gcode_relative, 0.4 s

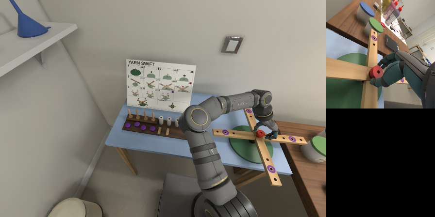R 414 -247 117, 0 1 -100, -47 -88 -1, 40, tips 12 12 105, 18 65 105, 3 65 106. Base. Camera 16 172 683, 64 11 -76, 17 -99 0

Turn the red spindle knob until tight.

G91 G1 X-1.1 Y0.3 Z-0.8 A0.1 B-0.2 C43.5 S41.8
M100 (thumb) 0.5 1.4 0.0
M100 (middle) 1.0 0.0 0.1
